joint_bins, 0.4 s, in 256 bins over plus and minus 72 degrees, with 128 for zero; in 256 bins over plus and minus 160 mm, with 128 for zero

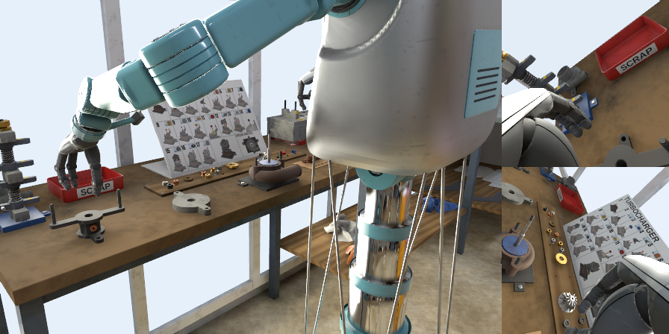R joints 19 46 -20 122 57 -76 -5, 404 -216 202, 0 0 -100, 71 70 0, 11, tips 15 29 124, 15 65 125, 6 44 75. L joints -4 66 -7 93 46 -44 31, 423 528 110, 0 0 -100, -96 -28 0, 67, tips 15 -6 125, 24 -88 126, 6 -88 125. Torso joints 456. Base. Camera -413 838 406, 69 -66 -30, -69 -72 0

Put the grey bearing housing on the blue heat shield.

128 128 128 128 128 128 128 29 128 128 128 128 128 128 128 128 128 128 127 127 127 127 129 127 178 128 128 128 128 128 128 128 128 128 128 128 128 128
